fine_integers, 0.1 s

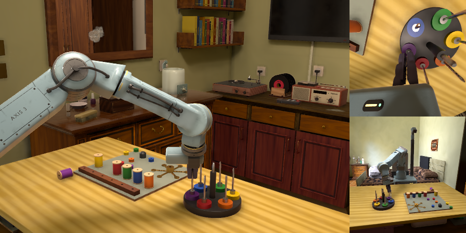R 705 -151 93, 26 21 -94, 67 -74 1, 4. Base. Camera -86 -806 527, 71 66 -25, 68 -73 1
70514,-15066,9347,-27929,-10737,-4906,368,0,0,0

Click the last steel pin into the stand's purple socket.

70493,-15016,9547,-27918,-10735,-4928,0,-1,2,0
